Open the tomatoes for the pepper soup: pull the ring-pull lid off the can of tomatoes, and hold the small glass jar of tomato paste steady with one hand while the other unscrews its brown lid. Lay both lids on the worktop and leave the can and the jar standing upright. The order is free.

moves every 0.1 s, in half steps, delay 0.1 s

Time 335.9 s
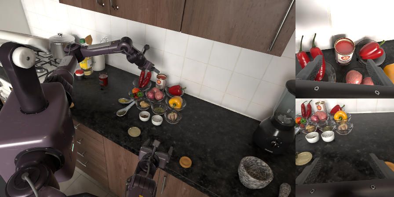C537 R526673390533537587594500465097e490624258 L520651524556564553569500427090e408616495

hold
hold
hold
hold
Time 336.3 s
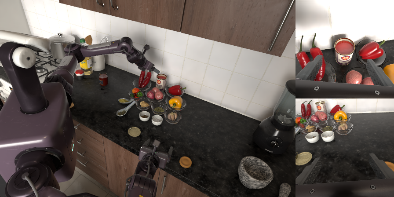C537 R526673390533537587594500465097e490624258 L520651524556564553569500427090e408616495

done
